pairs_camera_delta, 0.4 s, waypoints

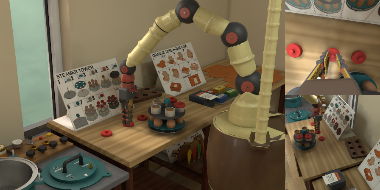R -73 124 2167, 0 93 36, 56 -30 78, 25. Base. Camera 928, 0 -93 -36

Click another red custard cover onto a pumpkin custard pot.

position x=+0 y=+1 z=+0 rotation rx=+0.0 ry=+0.0 rz=-0.1 grip=-10 | base forward=+0 left=+0 turn_left=+0.0
